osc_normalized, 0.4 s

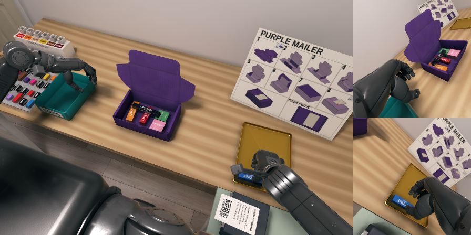R 340 -415 73, 0 -1 -100, 100 4 0, 30, tips 15 25 124, 21 69 125, 4 69 125, -13 69 121, -28 71 110. L 428 232 144, 0 -28 -96, -86 49 -14, 36, tips 15 -21 124, 21 -72 125, 4 -72 125, -12 -73 122, -28 -75 109. Base. Camera 9 -253 754, 54 18 -83, 33 -94 2

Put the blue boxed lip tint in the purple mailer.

[0.006, 0.010, -0.067, 0.000, 0.000, 0.000, 0.38, 0.000, 0.000, 0.000, 0.000, 0.000, 0.000, 0.000, 0.000, 0.000, 0.000, 0.000, 0.000, 0.000, 0.000, 0.000, 0.000, 0.000, 0.000, 0.000, 0.000, 0.000, 0.25, 0.000, 0.000, 0.000, 0.000, 0.000, 0.000, 0.000, 0.000, 0.000, 0.000, 0.000, 0.000, 0.000, 0.000, 0.000, 0.000, 0.000, 0.000]
